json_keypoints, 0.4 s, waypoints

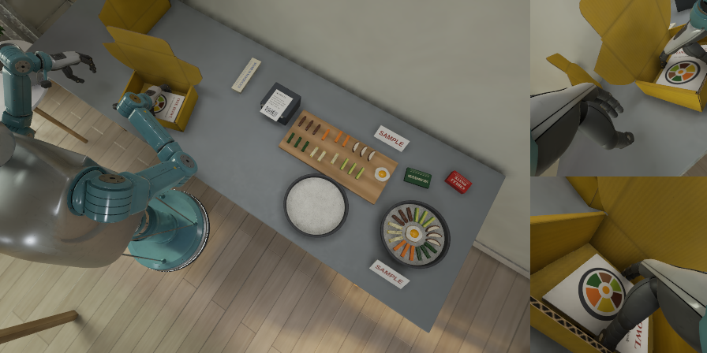R 484 -11 16, 3 0 -100, 100 0 3, 96, tips 15 -22 118, 21 114 120, 5 113 123. L 464 236 148, 5 -2 -100, -93 37 -5, 42, tips 15 -19 124, 21 -75 125, 4 -76 125. Base. Camera 63 -655 1066, 24 12 -96, 31 -95 -5
{"right": {"points": [480.2, -11.3, 136.0, 426.0, -11.4, 14.2, 542.0, -11.1, 17.9], "thumb": [14.9, -22.0, 117.7], "index": [21.2, 113.5, 119.8], "middle": [4.6, 113.3, 122.7]}, "left": {"points": [457.9, 238.8, 267.6, 435.3, 248.1, 146.1, 492.8, 224.9, 149.5], "thumb": [14.5, -18.6, 124.1], "index": [21.1, -75.5, 125.1], "middle": [4.0, -75.8, 124.8]}, "base": [0.0, 0.0, 0.000]}

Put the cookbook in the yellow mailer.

{"right": {"points": [480.1, -11.4, 132.3, 426.1, -11.3, 10.5, 542.0, -11.0, 14.3], "thumb": [14.8, -21.0, 118.2], "index": [21.2, 113.2, 120.3], "middle": [4.6, 112.3, 123.2]}, "left": {"points": [457.5, 238.8, 267.7, 434.8, 248.1, 146.2, 492.7, 224.8, 149.6], "thumb": [14.5, -18.9, 124.8], "index": [21.0, -76.2, 125.0]}, "base": [0.1, 0.0, 0.000]}
